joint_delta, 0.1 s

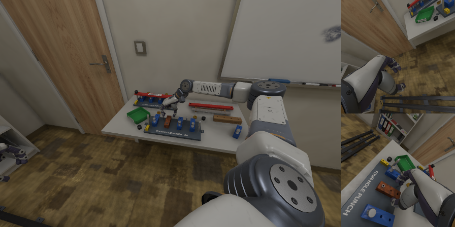R joints 104 75 -113 88 114 -48 -34, 562 -430 74, 0 0 -100, 80 60 0, 48, tips 15 16 124, 24 78 125, 6 78 125, -10 40 66, -22 39 60. L joints 73 51 -58 102 74 -74 14, 591 202 156, 0 0 -100, -84 54 0, 41, tips 15 -19 124, 24 -75 125, 7 -75 126, -10 -40 66, -21 -39 60. Torso joints 558. Base. Head -41 37. Camera 116 -56 527, 60 -52 -61, -66 -75 0

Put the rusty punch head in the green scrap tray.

R511481463488522523483501t500500500r500500499l500500500 L500501501501501500500501t500500500i500501500r500500500l500500500 B500500500 E501500
